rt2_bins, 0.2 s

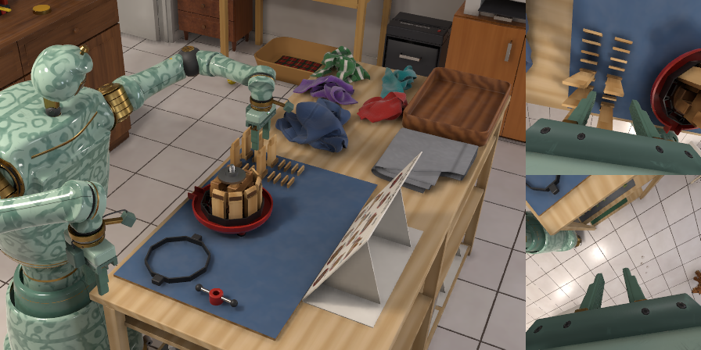R 536 -370 293, 0 1 -100, 95 -30 0, 34. L 465 488 140, -1 0 -100, 0 -100 0, 60. Base. Camera 1311 -1154 1297, -37 73 -57, 89 46 1

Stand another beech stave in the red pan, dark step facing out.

0 128 128 128 128 128 128 176 128 128 127 128 128 128 116 128 128 128
